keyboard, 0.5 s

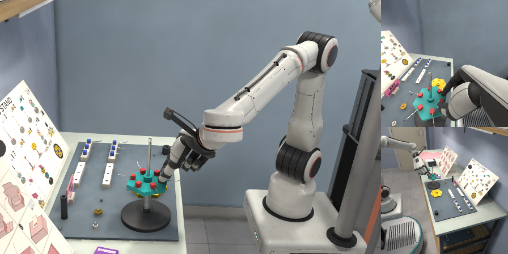R -21 562 966, -47 88 6, 12 0 99, 8, tips 21 46 177, 23 87 178, 8 63 101, -14 57 93, -30 56 83. Base. Camera 721, 4 40 92, 100 -9 0

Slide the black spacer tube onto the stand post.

> r21 middle 0 -1 2
